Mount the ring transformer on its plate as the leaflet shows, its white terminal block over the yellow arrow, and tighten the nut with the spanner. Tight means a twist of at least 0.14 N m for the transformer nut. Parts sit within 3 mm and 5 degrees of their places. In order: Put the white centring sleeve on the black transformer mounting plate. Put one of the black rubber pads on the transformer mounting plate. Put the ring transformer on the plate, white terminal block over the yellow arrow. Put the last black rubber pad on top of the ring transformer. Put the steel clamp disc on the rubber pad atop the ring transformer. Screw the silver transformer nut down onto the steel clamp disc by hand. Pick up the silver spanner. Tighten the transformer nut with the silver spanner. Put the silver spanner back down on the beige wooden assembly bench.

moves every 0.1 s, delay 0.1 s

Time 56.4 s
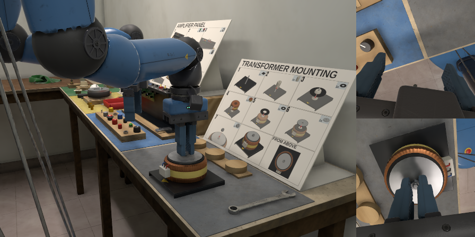C515 R502571431500600500405500470013e462504362 L464563488500600500491500400090e399505442

R499500499500555500500
R499500499500556501500
R499500499500556501500
R499500499499556500500
R499500499499555500500
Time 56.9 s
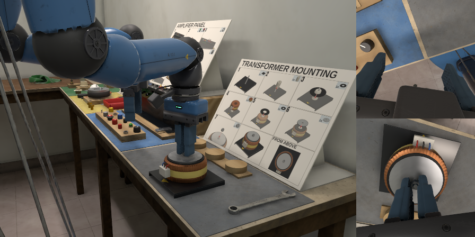C515 R503571431500600500428500570013e462504362 L465563488500600500491500400090e399505442

R499500499500555500500
R499500500500556501500
R499500500500556501500
R499500500500556500500
R499500500500555500500
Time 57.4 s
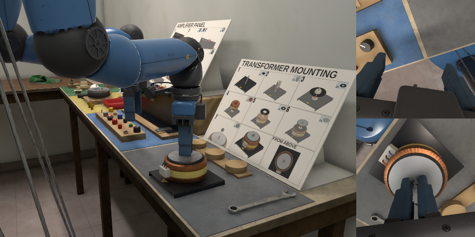C515 R503571431500600500527500596013e462504362 L465563488500600500491500400090e399505442

R499500500500556500500
R499500500500556500500
R499500500500555500500
R499500500500556500500
R499500500500551500500
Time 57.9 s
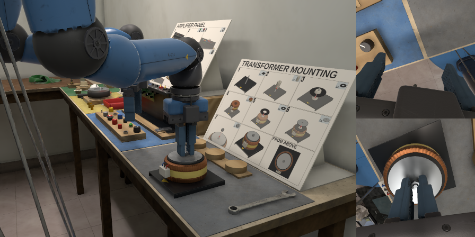C515 R502571430500600500598500522013e462504362 L465563488500600500491500400090e399505442

R499500500500541500500
R500500500500528500500
R500500500500512500500
hold
hold
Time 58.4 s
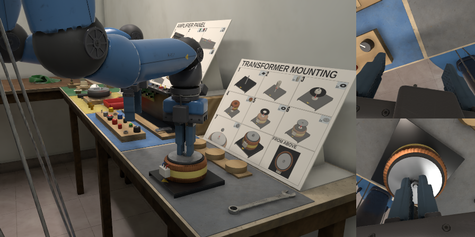C515 R502571431500600500595500468013e462504362 L464563488500600500491500400090e399505442

R499500500500500500509
hold
hold
R500500500
R500500500500498500500
R500500500500487500500
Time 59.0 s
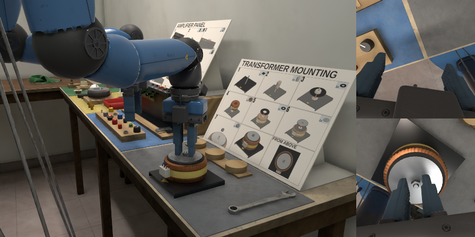C515 R502572430500600500595500468022e462504362 L464563488500600500491500400090e399505442

R500499500500473500500
R500499500500459500500
R500500500500449500500
R500500500500445500500
R500500500500444500500
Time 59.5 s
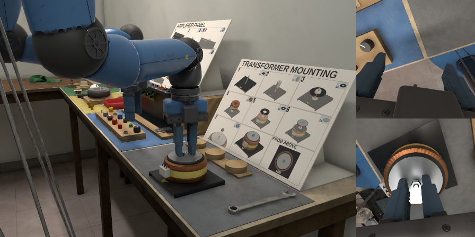C515 R502571430500600500588500547022e462504362 L464563488500600500491500400090e399505442

R500500500500445500500
R500500500500445500500
R500499500500444501500
R500499500500444501500
R500500500500444500500
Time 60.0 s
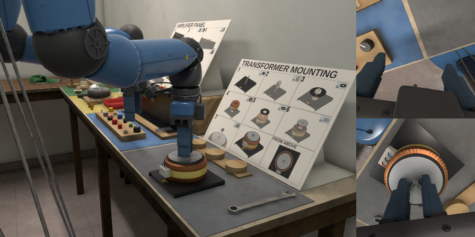C515 R502571431500600500511500599022e462504362 L464563488500600500491500400090e399505442

R500500499500444500500
R500500499500445500500
R500500500500445500500
R500500500500444500500
R500499500500444500500
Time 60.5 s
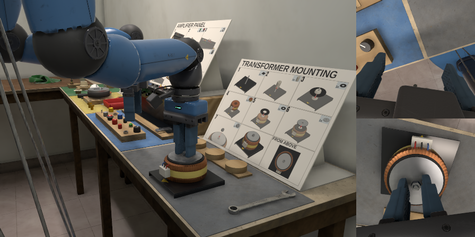C515 R502572430500600500418500557022e462504362 L464563488500600500491500400090e399505442

R500499500500444500500
R500500500500444500500
R500500500500444500500
R500500500500445500500
R500500500500445500500
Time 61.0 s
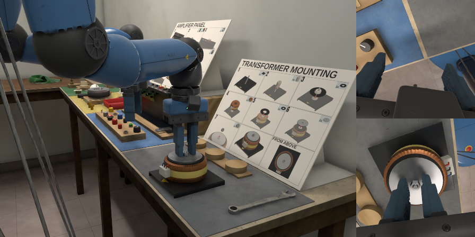C515 R502571430500600500411500455022e462504362 L464563488500600500491500400090e399505442

R500500500500444500500
R500499500500444500500
R500499500500446500500
R500500500501454500500
R499500500501465500500
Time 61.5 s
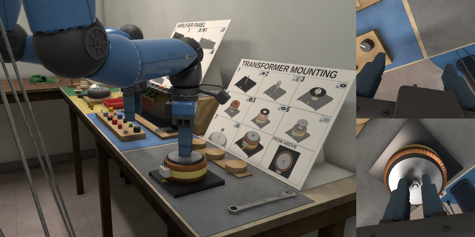C515 R502571431500600500502500400022e462504362 L464563488500600500491500400090e399505442

R499500500500481500500
R500500500500494500500
hold
hold
R500500500500500500488
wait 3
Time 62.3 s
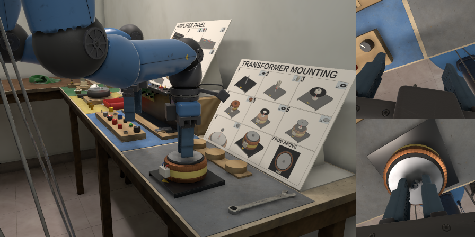C515 R502572431500600500520500402022e462504362 L464563488500600500491500400090e399505442

hold
hold
R500499500500502500500
R500499500500513500500
R500499500500527500500
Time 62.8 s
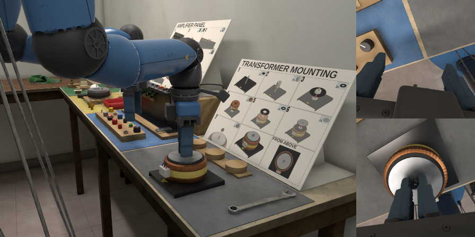C515 R502572431500600500518500402013e462504362 L464563488500600500491500400090e399505442

R500499500500541500500
R500499500500551500500
R500499500500555500500
R500499499500555500500
R500499499499555500500
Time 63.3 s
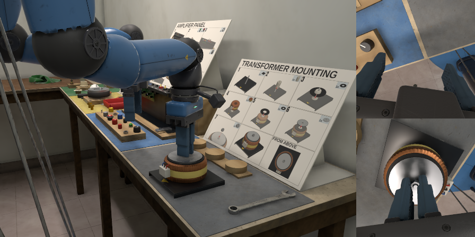C515 R502572431500600500442500419013e462504362 L464563488500600500491500400090e399505442

R500499499499556500500
R500499499500556500500
R500499499500556500500
R499499499500556500500
R499499499500555500500
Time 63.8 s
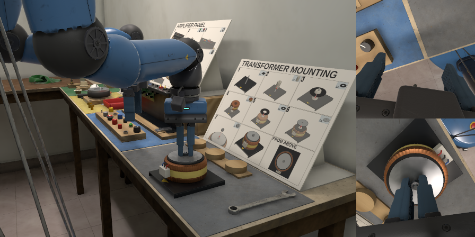C515 R502572431500600500401500513013e462504362 L464563488500600500491500400090e399505442

R499499499500555500500
R499499499500556500500
R499499499500556500500
R499499499500556501500
R499500500500556501500
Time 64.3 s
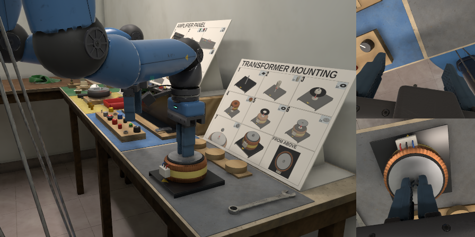C515 R503572431500600500464500593013e462504362 L465563488500600500491500400090e399505442

R499500500500555500500
R499500500500555500500
R499500500500556500500
R499500500500556500500
R499500500500556500500
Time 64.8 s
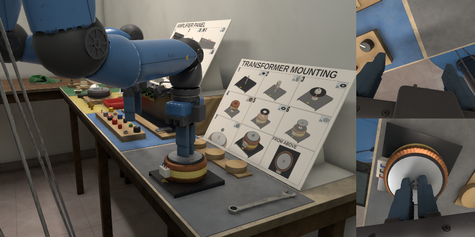C515 R503572430500600500573500568013e462504362 L465563488500600500491500400090e399505442

R499500500500556500500
R499500500500554500500
R499500500500546500500
R499500500500535500500
R500500500500519500500
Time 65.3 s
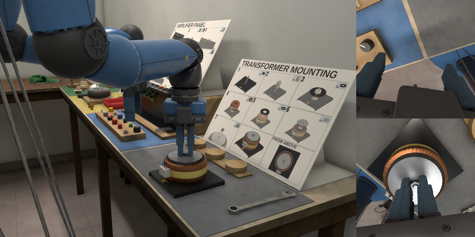C515 R502572430500600500599500485013e462504362 L465563488500600500491500400090e399505442

hold
R500500500500501500500
hold
hold
R500499500501500500509
hold
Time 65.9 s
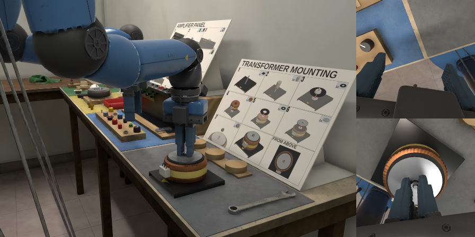C515 R502572430500600500595500468013e462504362 L464563488500600500491500400090e399505442

hold
hold
R499500500
hold
R500500500499497500500
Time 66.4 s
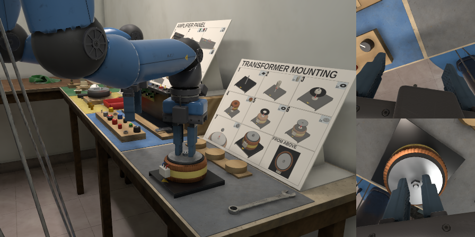C515 R502572431500600501595500468022e462504362 L464563488500600500491500400090e399505442

R500500500499486500500
R500500500500474500500
R500500500500460500500
R500499500500449500500
R500499500500445500500
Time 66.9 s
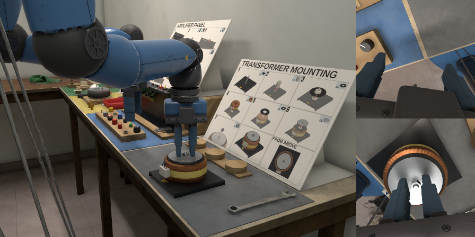C515 R502572431500600500599500517022e462504362 L464563488500600500491500400090e399505442

R500500500500444500500
R500500500500444501500
R500500499500444501500
R500500500500444500500
R500500500500445500500
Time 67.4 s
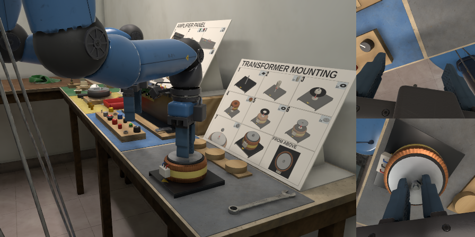C515 R502572430500600500532500595022e462504362 L464563488500600500491500400090e399505442

R500499500500445500500
R500499500500444500500
R500500500500444500500
R500500500500445500500
R500500500500445500500
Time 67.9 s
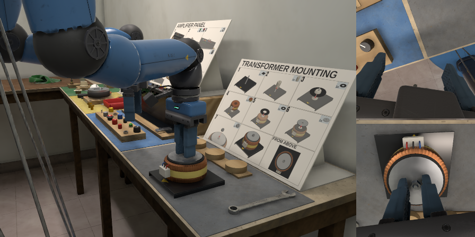C515 R502572431500600500432500573022e462504362 L464563488500600500491500400090e399505442

R500500500500444500500
R500500500500444500500
R500499500500445500500
R499499500500445500500
R499500500500444500500
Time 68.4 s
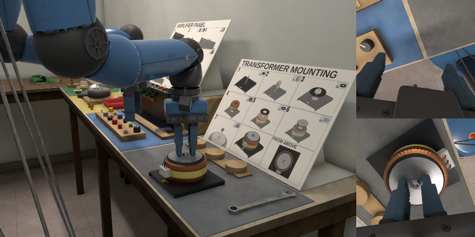C515 R502572431500600500406500465022e462504362 L464563488500600500491500400090e399505442

R500500499500444500500
R500500499500445500500
R500500500500445500500
R500500500500446500500
R500499500500453500500
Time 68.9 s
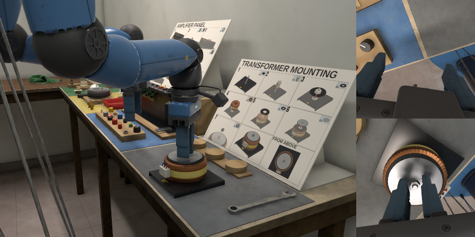C515 R502572430500600500476500403022e462504362 L464563488500600500491500400090e399505442

R500499500500464500500
R500500500500481500500
hold
R500500500501499500500
hold
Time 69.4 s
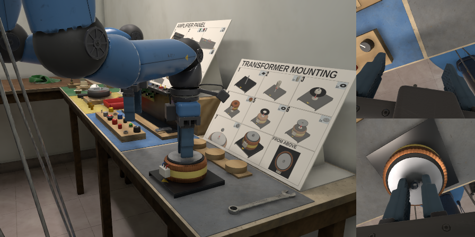C515 R502572431500600500520500402022e462504362 L464563488500600500491500400090e399505442

hold
R500500500500501500488
hold
hold
R500499500
R500499500500502500500
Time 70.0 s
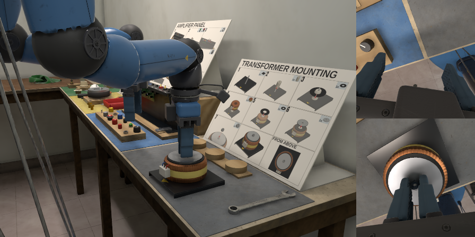C515 R502572431500600501519500402013e462504362 L464563488500600500491500400090e399505442

R500499500500513500500
R500499500500526500500
R500499500500540500500
R500499500500551500500
R500499500499555500500
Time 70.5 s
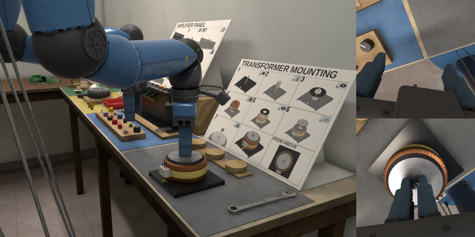C515 R502572431500600500481500402013e462504362 L464563488500600500491500400090e399505442

R500499500499555500500
R500499499500555500500
R500499499500556500500
R500499499500556500500
R500499499500556500500
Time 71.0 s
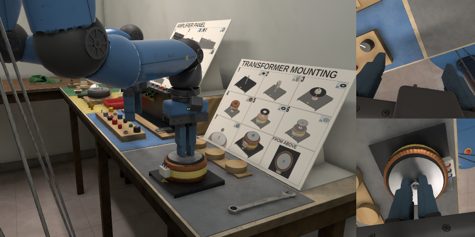C515 R502572431500600500405500470013e462504362 L465563488500600500491500400090e399505442

R499499499500556500500
R499499499500556500500
R499499499500555500500
R499499499500555500500
R499499499500556500500
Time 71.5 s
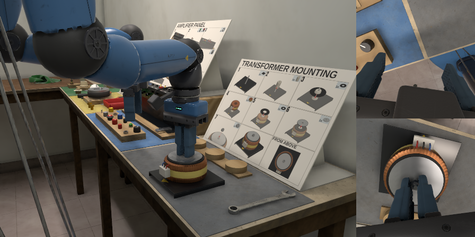C515 R503572431500600500428500570013e462504362 L465563488500600500491500400090e399505442

R499499500500556501500
R499499500500555501500
R499499500500555500500
R499499500500556500500
R499499500500556500500
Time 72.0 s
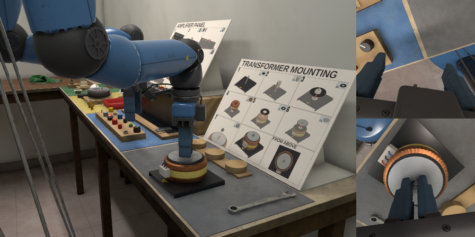C515 R503572431500600500527500596013e462504362 L465563488500600500491500400090e399505442

R499499500500556500500
R499499500500555500500
R499499500500555500500
R499499500500554500500
R499500500500547500500
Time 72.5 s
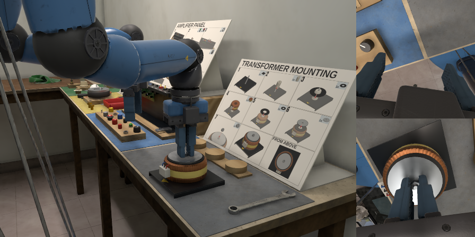C515 R502572430500600500598500522013e462504362 L465563488500600500491500400090e399505442

R500500500500536500500
R500499500500519500500
R500499500500506500500
hold
hold
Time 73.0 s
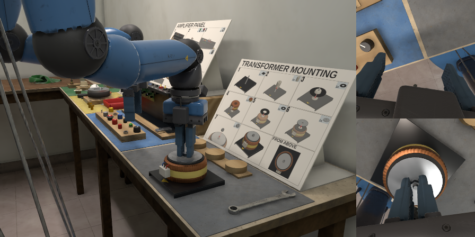C515 R502572430500600500595500468013e462504362 L464563488500600500491500400090e399505442

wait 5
R500499500500500500507
hold
hold
hold
R499499500500493500500
R500500500500481500500
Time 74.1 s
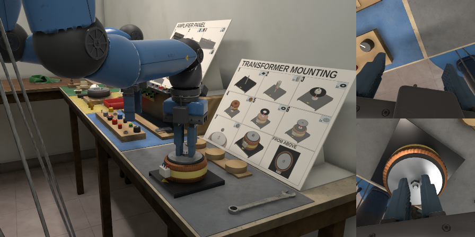C515 R502572431500600500595500469020e462504362 L464563488500600500491500400090e399505442

R500500500500468500500
R500500500500456500500
R500500499500449500500
R500500499500447500500
R500499500500446500500
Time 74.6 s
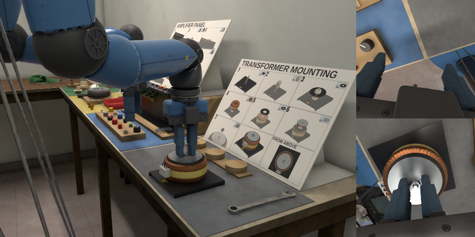C515 R503572430500600500585500552020e462504362 L464563488500600500491500400090e399505442

R499499500500446500500
R499500500500447500500
R500500500500447500500
R500500500500447500500
R500500500500446500500
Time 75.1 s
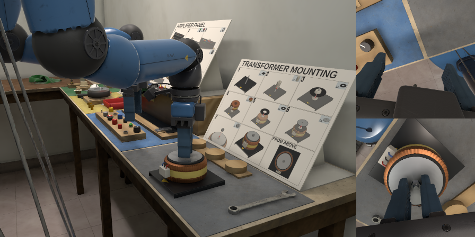C515 R502572430500600500509500600020e462504362 L464563488500600500491500400090e399505442

R500500500500446500500
R500499500500447500500
R500499500499447500500
R500500500499447500500
R500500500500447500500
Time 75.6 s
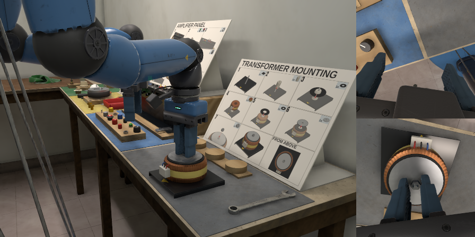C515 R502572431500600500419500558020e462504362 L464563488500600500491500400090e399505442

R500500500500446500500
R500500500500446500500
R500500500500447500500
R500499500500452500500
R500499499500460500500
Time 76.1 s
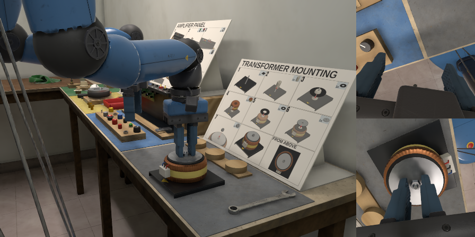C515 R502572431500600500408500461020e462504362 L464563488500600500491500400090e399505442

R500500500500474500500
R500500500500489500500
hold
hold
R500500500500500500497
R500500500500500500509
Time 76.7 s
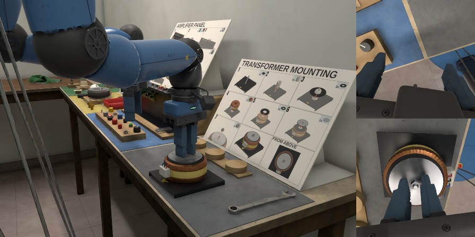C515 R502572431500600500425500434020e462504362 L464563488500600500491500400090e399505442

hold
hold
R500500500500500500497
hold
hold
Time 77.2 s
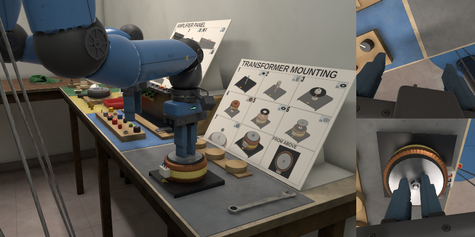C515 R503572431500600500425500434019e462504362 L464563488500600500491500400090e399505442

hold
R499499500500500500497
hold
hold
R500499500500500500496
R500499500500500500509
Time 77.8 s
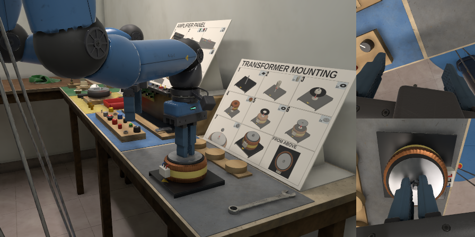C515 R502572431500600500425500434013e462504362 L465563488500600500491500400090e399505442

hold
hold
hold
hold
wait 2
R500499500500511500500
